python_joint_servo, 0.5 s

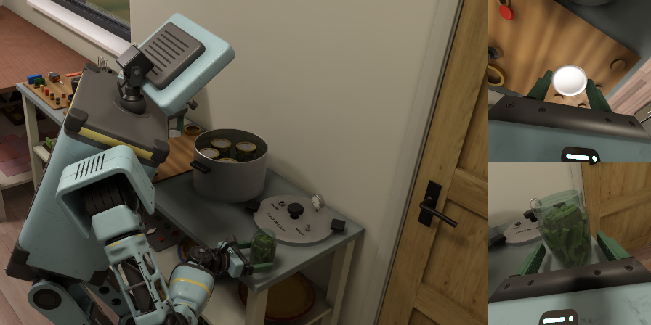R joints 48 39 -76 120 -44 -54 -95, 456 -67 45, 91 37 -20, 38 -93 -2, 98. L joints 135 124 -107 123 80 -97 -43, 214 574 127, 1 1 -100, -69 -73 -1, 64. Torso joints 436. Base. Camera 171 -1315 1082, 15 86 -49, 99 -13 7
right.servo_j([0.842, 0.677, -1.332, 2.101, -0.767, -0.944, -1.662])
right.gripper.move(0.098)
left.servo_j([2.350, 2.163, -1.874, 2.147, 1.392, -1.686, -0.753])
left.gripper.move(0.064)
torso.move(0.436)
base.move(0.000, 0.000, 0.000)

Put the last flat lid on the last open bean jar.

right.servo_j([0.873, 0.648, -1.324, 2.057, -0.739, -0.926, -1.667])
right.gripper.move(0.070)
left.servo_j([2.283, 1.853, -1.685, 2.160, 1.597, -1.764, -0.209])
left.gripper.move(0.059)
torso.move(0.435)
